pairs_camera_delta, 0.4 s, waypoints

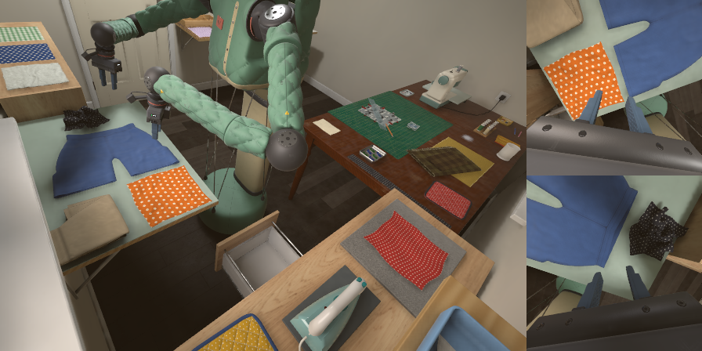R -695 -409 1187, -24 77 60, -94 -35 7, 42. L -408 -166 1006, -28 72 63, -7 -67 74, 42. Base. Camera 1663, 16 -71 -69

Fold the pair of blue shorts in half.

R: position x=+14 y=+55 z=+49 rotation rx=+8.1 ry=-18.6 rz=-18.8 | L: position x=-1 y=+23 z=+77 rotation rx=-5.1 ry=+21.7 rz=+15.7 | base forward=+0 left=+0 turn_left=+0.0
